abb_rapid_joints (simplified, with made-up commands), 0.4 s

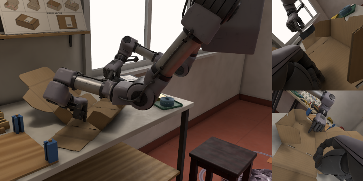R joints 20 20 93 66 -93 -62, 519 -248 86, 5 19 -98, 27 94 20, 0, tips 33 78 94, 26 110 121, 5 40 64, -11 37 58, -27 37 54. L joints 29 -8 69 46 -94 -84, 533 48 14, 0 -26 -97, 4 96 -26, 0, tips 21 -44 80, 21 -49 125, 5 -43 75, -11 -40 66, -27 -37 60. Torso joints 454. Base. Camera 33 938 472, 27 -91 -31, -96 -30 3
T_ROB_R: MoveAbsJ [19.7,20.3,93.4,66.5,-93.2,-61.6], v10, fine, tool0;
T_ROB_R: g_MoveTo 0.0;
T_ROB_R: Set_thumb [32.7,78.2,94.3];
T_ROB_R: Set_index [26.4,110.0,121.2];
T_ROB_R: Set_middle [5.0,40.4,64.2];
T_ROB_R: Set_ring [-11.2,37.3,58.2];
T_ROB_R: Set_little [-26.9,36.6,54.4];
T_ROB_L: MoveAbsJ [28.7,-7.5,68.9,45.7,-93.9,-84.0], v10, fine, tool0;
T_ROB_L: g_MoveTo 0.0;
T_ROB_L: Set_thumb [20.8,-43.9,80.4];
T_ROB_L: Set_index [20.6,-49.1,125.1];
T_ROB_L: Set_middle [5.0,-43.3,74.5];
T_ROB_L: Set_ring [-11.3,-40.3,66.0];
T_ROB_L: Set_little [-27.0,-37.4,60.0];
Set_torso [453.7];
Set_base [0.0,0.0,0.0];

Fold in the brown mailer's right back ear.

T_ROB_R: MoveAbsJ [19.3,20.6,93.9,66.8,-93.2,-61.3], v10, fine, tool0;
T_ROB_R: Set_thumb [32.5,78.5,94.0];
T_ROB_R: Set_index [26.7,110.5,121.4];
T_ROB_R: Set_middle [5.0,40.4,63.8];
T_ROB_R: Set_ring [-11.3,37.7,58.7];
T_ROB_R: Set_little [-26.9,36.6,54.3];
T_ROB_L: MoveAbsJ [28.3,-7.3,66.7,45.2,-92.6,-85.5], v30, fine, tool0;
T_ROB_L: Set_thumb [20.8,-44.7,80.9];
T_ROB_L: Set_index [21.4,-61.5,127.5];
T_ROB_L: Set_middle [5.0,-43.2,74.4];
T_ROB_L: Set_ring [-11.3,-40.3,65.9];
T_ROB_L: Set_little [-26.9,-37.4,59.9];
Set_torso [452.6];
Set_base [0.1,-0.2,0.0];
